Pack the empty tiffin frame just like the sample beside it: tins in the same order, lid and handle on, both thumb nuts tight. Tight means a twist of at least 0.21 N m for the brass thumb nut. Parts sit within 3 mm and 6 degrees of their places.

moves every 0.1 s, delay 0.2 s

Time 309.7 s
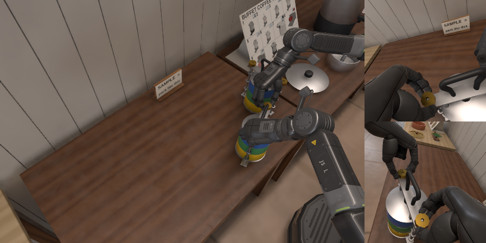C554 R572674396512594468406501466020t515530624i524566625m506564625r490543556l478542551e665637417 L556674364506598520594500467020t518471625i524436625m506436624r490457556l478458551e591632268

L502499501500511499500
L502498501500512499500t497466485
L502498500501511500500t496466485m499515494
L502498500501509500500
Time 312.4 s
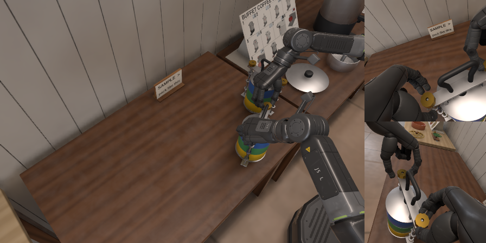C554 R572674396512594468406501466020t515530624i524566625m506564625r490543556l478542551e665637417 L556674364508598520592500461038t515480625i523427625m506427625r490459564l478461559e591633267

Lr500501501
hold
L501499500
hold
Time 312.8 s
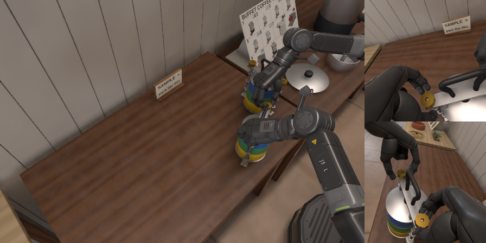C554 R572674396512594468406501466020t515530624i524566625m506564625r490543556l478542551e665637417 L556674364506598520596500472038t515480625i523427625m506427625r490460566l479461559e591633269

Lt500497500i500501500m500502500
Lt500495500i500504500m500504500
Lt500495500m500504500
Lt500495500i500504500m500504500
Lt500495500i500504500m500504500
Lt500495500i500504500m500504500
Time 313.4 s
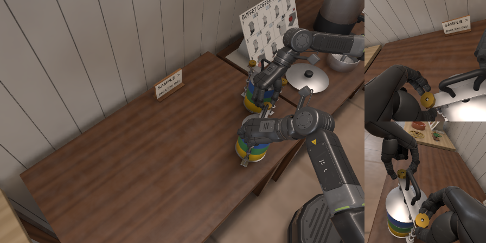C554 R572674396512594468406501466020t515530624i524566625m506564625r490543556l478542551e665637417 L556674364506598520596500472030t515475625i523431625m506431625r490460566l479461559e591633269

Lt499500500i500504500m500504500
Li500499500m500502500
Lt501487496i500505498m500505498r500500499l500500499
Lt502473491i499511497m500510496r500500497l500500497
Lt504463485i498516495m499515493
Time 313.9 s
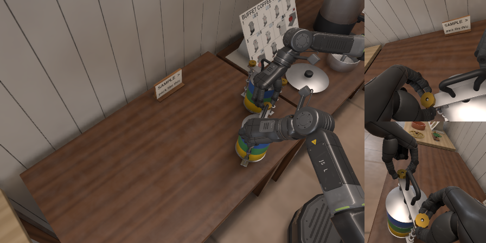C554 R572674396512594468406501466020t515530624i524566625m506564625r490543556l478542551e665637417 L556674364506598520596500472024t515473625i524434625m506435625r490460566l479461559e591633269

Lt504465485r500500497
Li497516495m499516493r500500497l501499498
Ll501499498
Lr500500497l501499498
